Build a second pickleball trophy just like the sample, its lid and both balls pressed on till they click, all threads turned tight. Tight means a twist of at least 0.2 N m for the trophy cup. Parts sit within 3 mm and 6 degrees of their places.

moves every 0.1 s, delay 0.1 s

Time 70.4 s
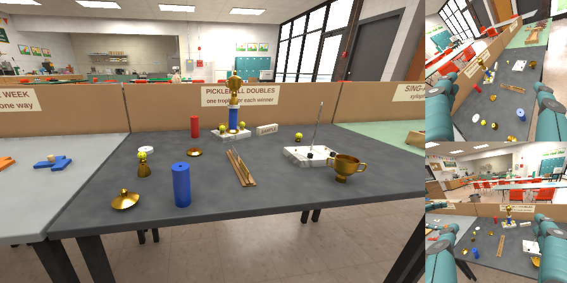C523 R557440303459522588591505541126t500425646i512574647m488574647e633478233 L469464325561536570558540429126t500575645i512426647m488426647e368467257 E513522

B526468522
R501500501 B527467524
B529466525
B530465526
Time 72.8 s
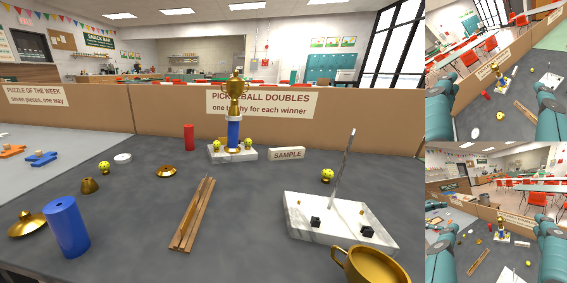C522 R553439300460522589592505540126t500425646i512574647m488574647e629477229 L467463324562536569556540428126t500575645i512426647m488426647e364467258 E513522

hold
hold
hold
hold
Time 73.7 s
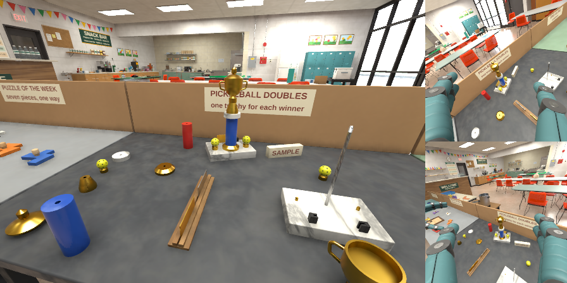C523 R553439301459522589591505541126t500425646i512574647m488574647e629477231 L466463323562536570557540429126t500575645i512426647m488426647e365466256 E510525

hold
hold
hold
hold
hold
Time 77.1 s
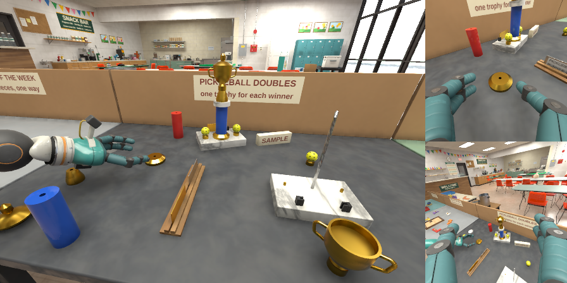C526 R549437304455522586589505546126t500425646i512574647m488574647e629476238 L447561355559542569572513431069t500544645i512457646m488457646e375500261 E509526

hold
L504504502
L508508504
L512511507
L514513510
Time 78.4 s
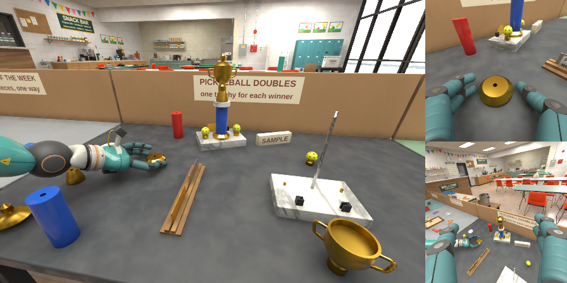C526 R549437304455522586589505545126t500425646i512574647m488574647e629476238 L457570363559541569571513431069t500543645i512457646m488457646e385505270 E509526

hold
L498503500t500502500
Lt500496500i500504500m500504500
L499502500t500489500i500512500m500512500
Lt500496500i500503500m500503500
Lt500492500i500505500m500505500
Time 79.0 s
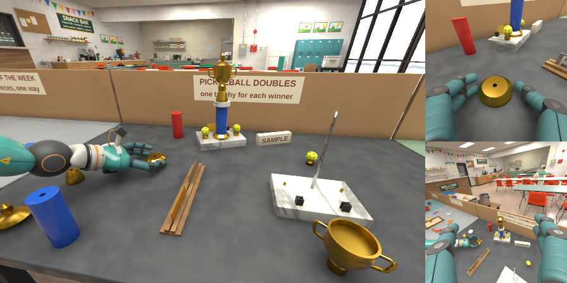C526 R549437304455522586589505546126t500425646i512574647m488574647e629476238 L457570362559542569571513431058t500538645i512464647m488462647e385505270 E509526

Lt500492499i500504499m500505499
Li500506499m500507499
Lt500492499m500508499
Li500504500m500509499
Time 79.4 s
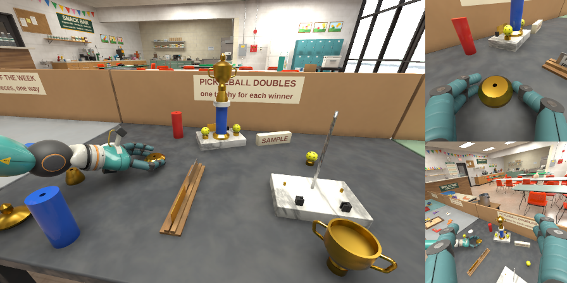C526 R549437304455522586589505546126t500425646i512574647m488574647e629475238 L457570362559542569571513431053t500536645i512469646m488462646e385505270 E509526

Lt500492499m500510499
hold
Li500502500
L499501500
L499494500
L501487499
L508481497500502500500
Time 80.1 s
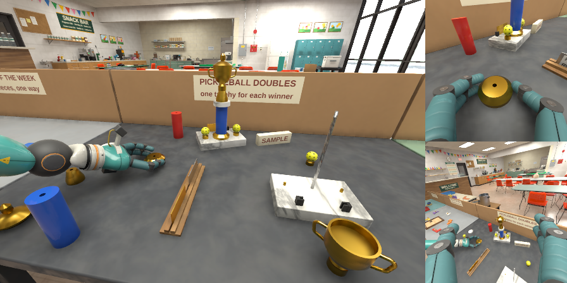C526 R549437304455522586589505546126t500425646i512574647m488574647e629476238 L456568362559542569571513431051t500535645i512472646m488462646e384507267 E509526

L514480494500503500500
L517478494501503500500
L524479490500504500500
L535476487500506500500
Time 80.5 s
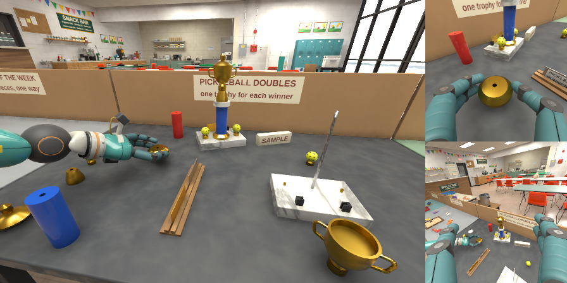C526 R549437304455522586589505546126t500425646i512574647m488574647e629476238 L463559360562542567568513428051t500535645i512472646m488462646e384513262 E509526

L541477485500507500500
L542478484500507500500
L542477484500507500500
L543477484500507500500
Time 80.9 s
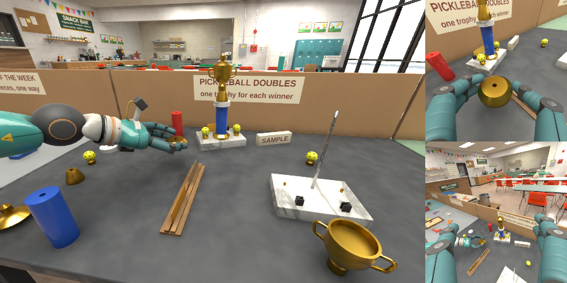C526 R549437304455522586589505546126t500425646i512574647m488574647e629475238 L480549353568542560561513422051t500535645i512472646m488462646e390518264 E509526

L543477484500507500500
L542477484500507499500
L542476484500508499500
L542477484500508500500
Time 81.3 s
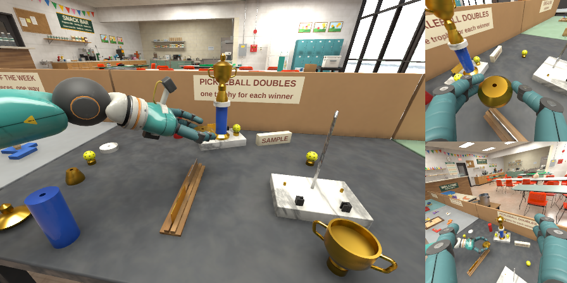C526 R549437304455522586589505545126t500425646i512574647m488574647e629475238 L499539346574542553552513416051t500535645i512472646m488462646e398519270 E509526

L542478484500507500500
L542477483500507500500
L541477484500507500500
L542477484500507500500
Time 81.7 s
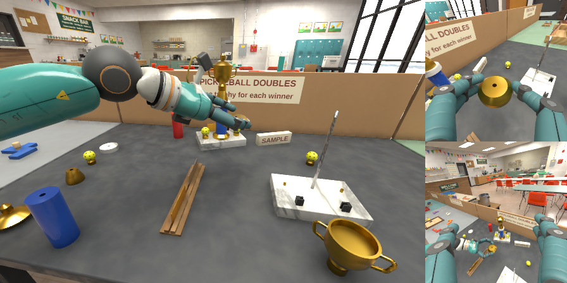C526 R549437304455522586589505545126t500425646i512574647m488574647e629475238 L520527338580542543541514410051t500535645i512472646m488462646e408518277 E509526

L542477485500507500500
L542477485499507500500
L541478485499507500500
L539480486500506500500
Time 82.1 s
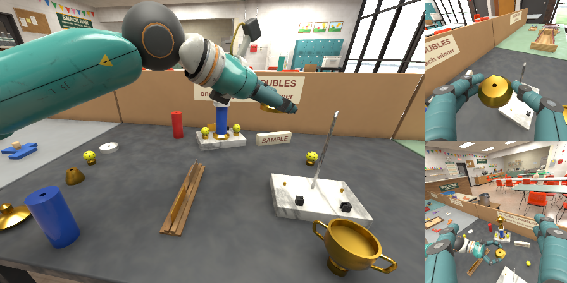C526 R549437304455522586589505545126t500425646i512574647m488574647e629475238 L537518331584542535533513406051t500535645i512472646m488462646e422515285 E509526

L534487487500504500500
L528496489500503500500
L522501491
L516503494
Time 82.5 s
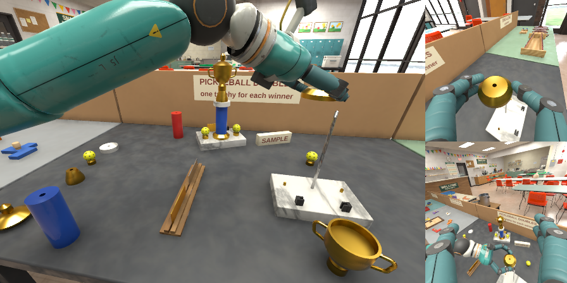C526 R549437304455522586589505545126t500425646i512574647m488574647e629476238 L551514326585542530527513405051t500535645i512472646m488462646e433513288 E509526

L509503497
L503501499
hold
hold
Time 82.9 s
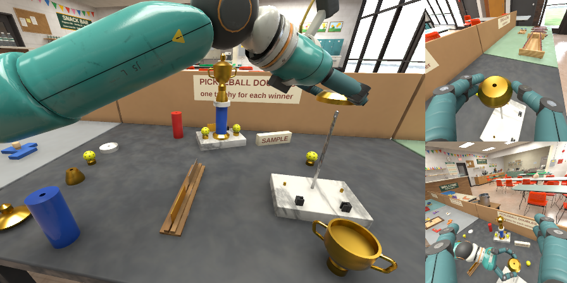C526 R549437304455522586589505546126t500425646i512574647m488574647e629475238 L554514324586542530527513405051t500535645i512472646m488462646e435514288 E509526

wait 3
L501505498
L503509496
L503510495
L502509497
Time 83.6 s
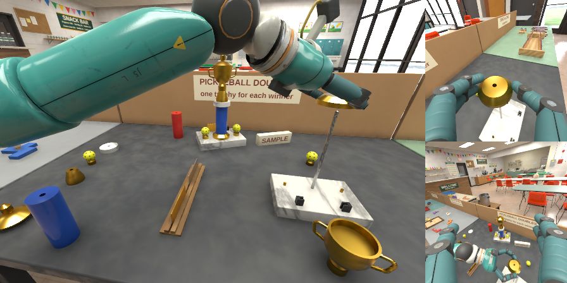C526 R549437304455522586589505546126t500425646i512574647m488574647e629476238 L555517323586542530527513405051t500535645i512472646m488462646e435516287 E509526

L501509498
L500508499
L500504500
hold
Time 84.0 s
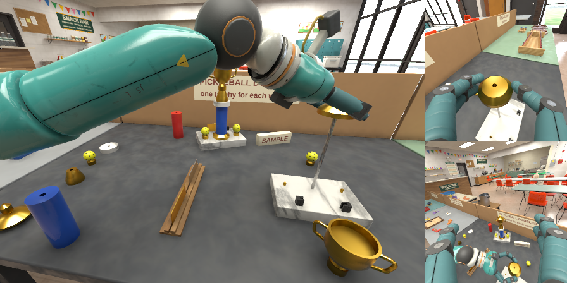C526 R549437304455522586589505546126t500425646i512574647m488574647e629476238 L555520323586542530527513405051t500535645i512472646m488462646e435517285 E509526

hold
L500504500
L501510501
L501520501
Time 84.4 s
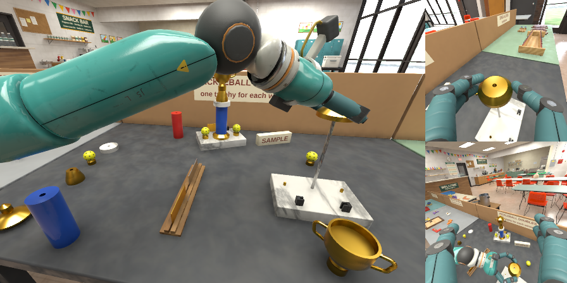C526 R549437304455522586589505546126t500425646i512574647m488574647e629476238 L555523323586542530527513405051t500535645i512472646m488462646e435518285 E509526

L500530500
L499539500e499518486
L500543501
L500545500
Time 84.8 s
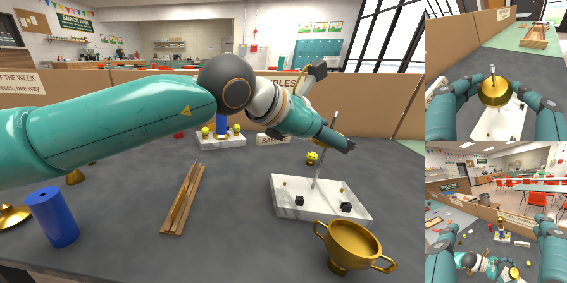C526 R549437304455522586589505546126t500425646i512574647m488574647e629476238 L556538323586542530527513405051t500535645i512472646m488462646e435524280 E509526

L500545500
L500544500
L500540501
L500529500
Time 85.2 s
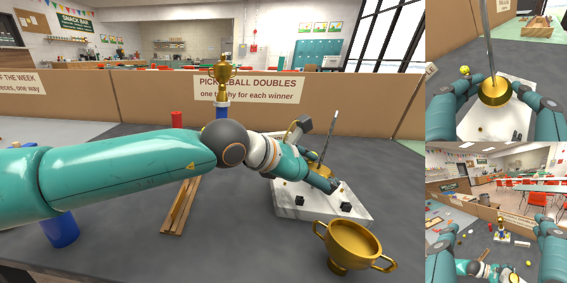C526 R549437304455522586589505545126t500425646i512574647m488574647e629475238 L556557323586542530527513405051t500535645i512472646m488463646e436528276 E509526

L499519500t500494499m500508499
L500509501t500498500m500503500
Lt500501500i500499500m500499500
L500501500t500502500i500498500m500498500
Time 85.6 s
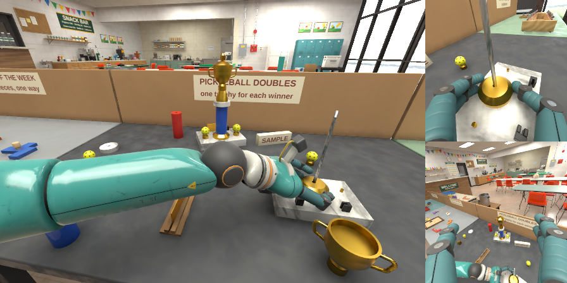C526 R549437304455522586589505546126t500425646i512574647m488574647e629475238 L556562323586542530527513405053t500536645i512471646m488461647e437529275 E509526

Lt500503500i500496500m500496500
L500501500500500500500t500505500i500495500m500495500
Lt500507500i500490500
Lt500507500i500491501m500499500
Lt500507500m500501500
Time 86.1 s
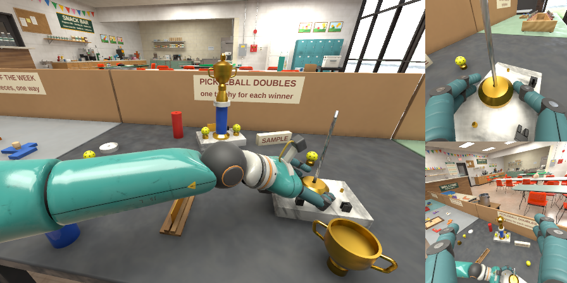C526 R549437304455522586589505546126t500425646i512574647m488574647e629475238 L556562323586542530527513405062t500539645i512463646m488457647e437529275 E509526

Lt500507500m500502500
Lt500507500i500498500
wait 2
L494497496
L485492494t500498501i500504500m500504500
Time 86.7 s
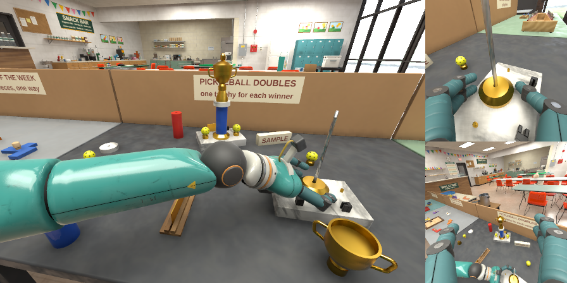C526 R549437304455522586589505546126t500425646i512574647m488574647e629476238 L555562323586542530527513405067t500543645i512459647m488459647e435529275 E509526

L472485493500499500500t500488501i500512500m500512500
L461481493500498500500t500488500
L454484498499495500500t500489500i500505500m500505500
L451489505498493500500i500504500m500504500
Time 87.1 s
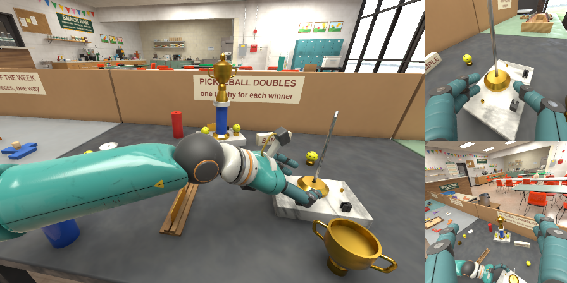C526 R549437304454522586589505546126t500425646i512574647m488574647e629475238 L541555320585542532530513405050t500535646i512469647m488468647e420531270 E509526

L450493509498492500500t500498500
L449493510498491500500t500495499i500506499m500506499
L449493510498491500500t500497500i500501500m500501500
L450494510499491500500t500499500
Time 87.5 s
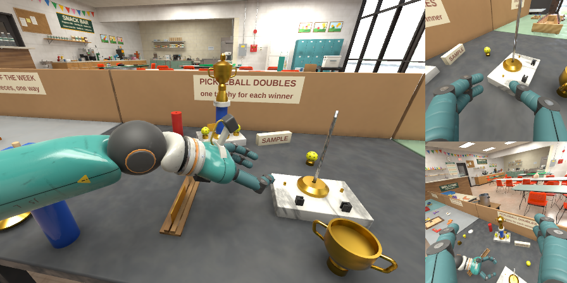C526 R549437304454522586589505546126t500425646i512574647m488574647e629475238 L518552324580543542542510410041t500530645i512472646m488472646e404530263 E509526

L450495510498491500500
L450495510498491500500
L450495511498491500500
L450497511498491500500
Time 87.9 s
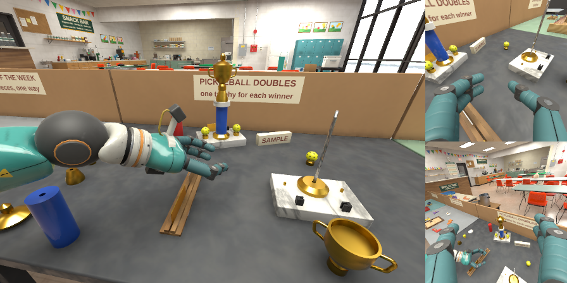C526 R549437304454522586589505546126t500425646i512574647m488574647e629475238 L493550330572545552556507417041t500530646i512471647m488471647e390525255 E509526

L449498511498490500500
L450499510499490500500
L450500511499491500500
L449501511498491500500
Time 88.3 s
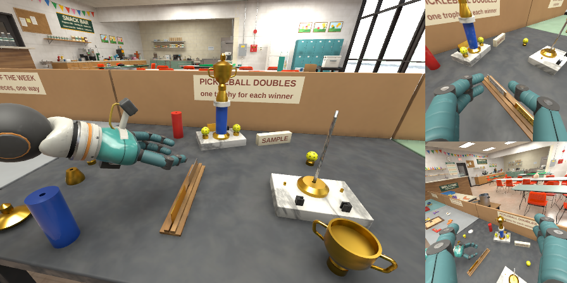C526 R549437304454522586589505546126t500425646i512574647m488574647e629476238 L470549335564547561567505426042t500530646i512471647m488471647e378518247 E509526

L449502511498490500500
L451503511498491500500
L451504511498491500500
L449506512498490500500
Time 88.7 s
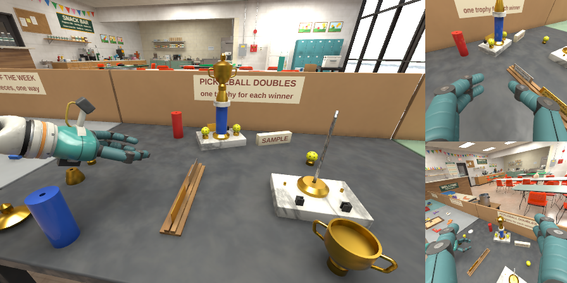C526 R549437304455522586589505546126t500425646i512574647m488574647e629475238 L450550339556549567576503435042t500530646i512471647m488471647e370510242 E509526

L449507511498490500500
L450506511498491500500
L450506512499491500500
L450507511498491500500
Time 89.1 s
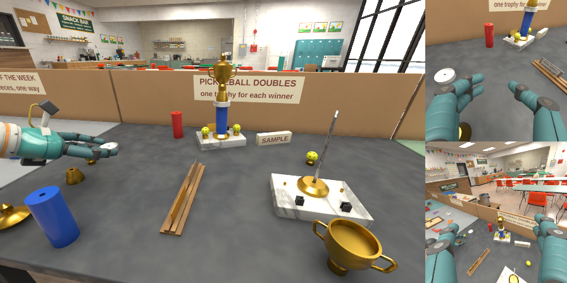C526 R549437304455522586589505546126t500425646i512574647m488574647e629475238 L428553344546551573584501446042t500530646i512471647m488471647e365501239 E509526

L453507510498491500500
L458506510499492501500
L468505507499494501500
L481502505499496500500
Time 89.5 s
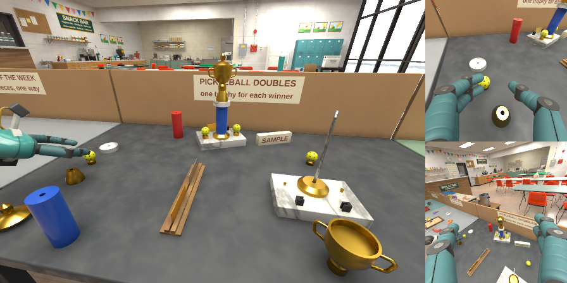C526 R549437304455522586589505546126t500425646i512574647m488574647e629475238 L408556349536552577590500457042t500530646i512471647m488471647e363493240 E509526

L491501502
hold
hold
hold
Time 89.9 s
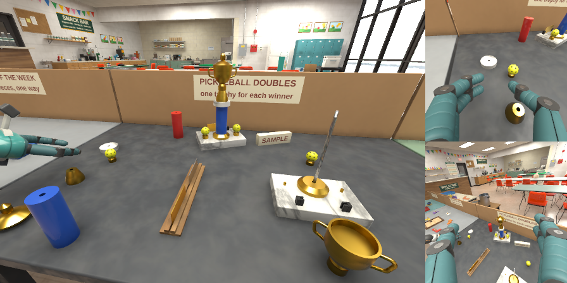C526 R549437304455522586589505546126t500425646i512574647m488574647e629475238 L404557349535553577591500459042t500530646i512471647m488471647e362492240 E509526

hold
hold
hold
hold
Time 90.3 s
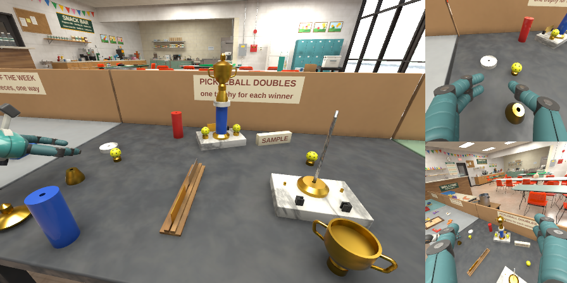C526 R549437304455522586589505546126t500425646i512574647m488574647e629475238 L404557349535553577591500459042t500530646i512471647m488471647e362492240 E509526

L509501501
L519502503
L531504504
L538503505
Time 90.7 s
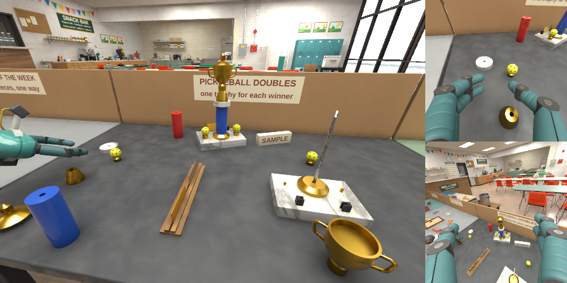C526 R549437304455522586589505546126t500425646i512574647m488574647e629475238 L412558350535553577591500459042t500530646i512471647m488471647e366503239 E509526

L532502505
L520500504
L510501501
hold
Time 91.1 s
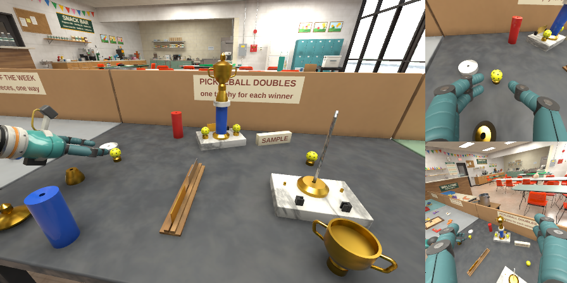C526 R549437304455522586589505546126t500425646i512574647m488574647e629475238 L422558352534553577591500459042t500530646i512471647m488471647e371513240 E509526

hold
hold
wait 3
L503504506
L505509513
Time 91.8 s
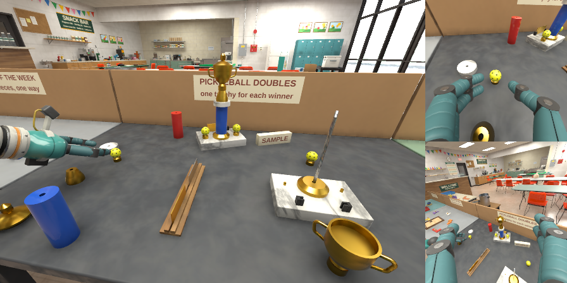C526 R549437304455522586589505546126t500425646i512574647m488574647e629475238 L423559354535553577591500459042t500530646i512471647m488471647e372514241 E509526

L507514518
L508515519t500496500i500504500m500504500
L507513515t500488500i500512500m500512500
L505510511t500488500i500512500m500512500
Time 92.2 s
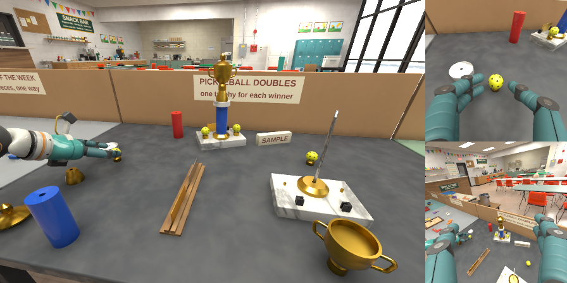C526 R549437304455522586589505545126t500425646i512574647m488574647e629475238 L426565361535553577591500459030t500523646i512477647m488477647e377517248 E509526

L502506506t500496499i500503499m500503499
Lt500487495i500511497m500511497
L500501500500499500500t500477489i500518493m500518493
Lt500470485i500524490m500524490
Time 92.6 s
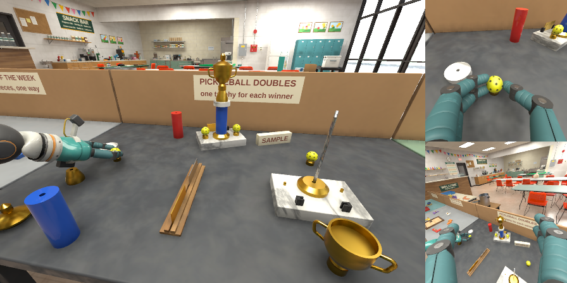C526 R549437304455522586589505546126t500425646i512574647m488574647e629475238 L427566362535553578591500459018t500518644i512482646m488482646e379518249 E509526

hold
hold
L500492500
L503484499500501500500t500474486
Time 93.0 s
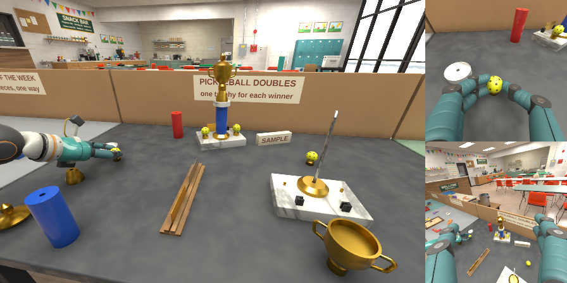C526 R549437304455522586589505546126t500425646i512574647m488574647e629476238 L427565362534553577592500460017t500516644i512483646m488483646e379518249 E509526

L516477495501504500500m500522491
L531476489500507500500
L541481486500510500500
L546487485500511500500
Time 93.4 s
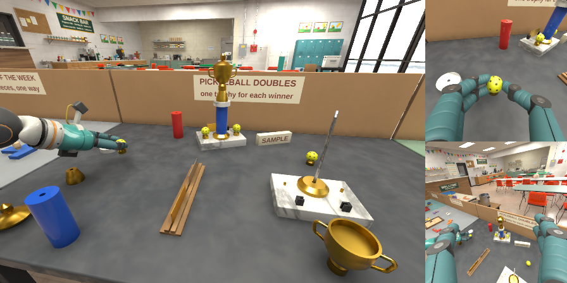C526 R549437304455522586589505546126t500425646i512574647m488574647e629475238 L441555357543553573586500449017t500516644i512483646m488483646e378516249 E509526

L549490484500511500500
L549491483500512500500
L549491483500512500500
L548492484500512500500
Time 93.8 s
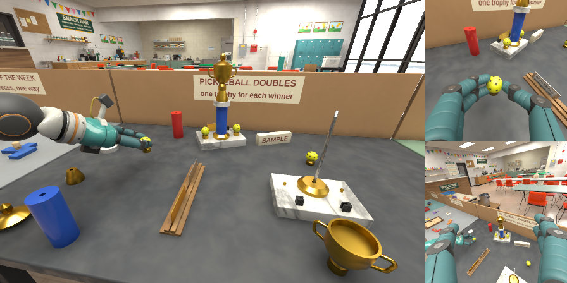C526 R549437304455522586589505546126t500425646i512574647m488574647e629475238 L460551350554553566577500437017t500516644i512483646m488483646e381517254 E509526

L548493484499512500500
L549493484499511500500
L549494484500511500500
L548496484500511500500t500475487i500522491
